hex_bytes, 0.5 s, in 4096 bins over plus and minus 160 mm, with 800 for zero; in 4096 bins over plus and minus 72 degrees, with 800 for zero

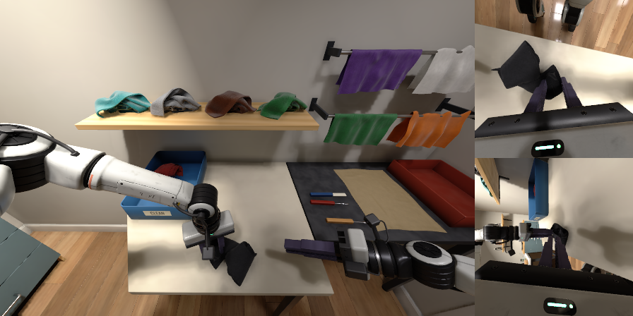R 144 455 194, -85 43 30, 40 90 -14, 7. L -77 550 220, 0 100 0, -94 -1 -33, 38. Base. Head 0 38. Camera 576, 0 61 79, 100 0 0

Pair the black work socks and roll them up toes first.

800800800800800800EEE7BD7707EB8117F9749B3E800800800800800
